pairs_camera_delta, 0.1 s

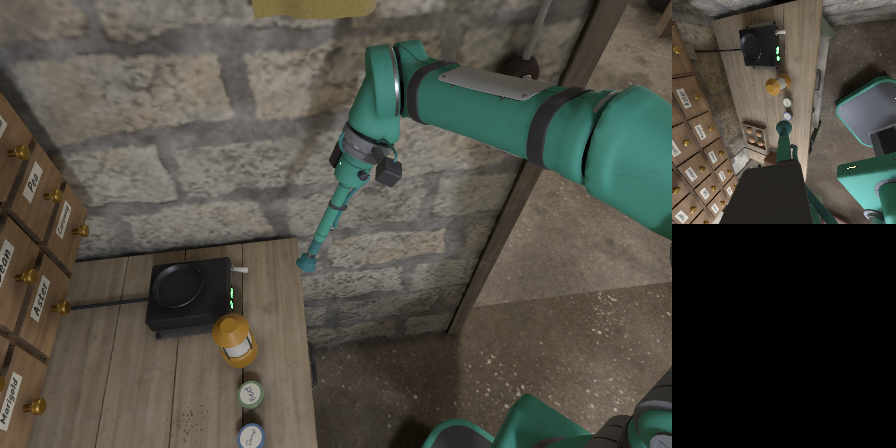R -47 64 696, -39 77 50, 85 10 51, 40. Camera 929, -1 -60 -80

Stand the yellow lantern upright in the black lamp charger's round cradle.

position x=-23 y=+13 z=+43 rotation rx=-3.3 ry=+1.3 rz=+6.6
